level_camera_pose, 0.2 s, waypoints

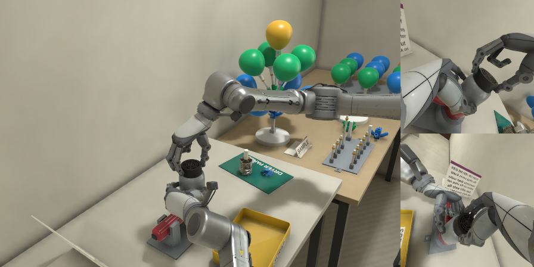R -46 537 832, 0 100 0, -92 0 -39, 52, tips 13 16 134, 26 84 135, 6 85 135, -11 44 71. L -52 596 816, 28 31 91, 96 0 -29, 43, tips 12 -10 134, 16 -91 136, 7 -47 79, -11 -43 70. Base. Camera 735, -2 46 89, 100 4 0
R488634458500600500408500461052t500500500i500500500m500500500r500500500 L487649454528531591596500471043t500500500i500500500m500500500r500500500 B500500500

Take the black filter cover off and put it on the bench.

R488633458501600500408501461035t504544486i498477495m500478493r500500496 L487649454528531591596500471026t504456489i505543489m500500494r500500496
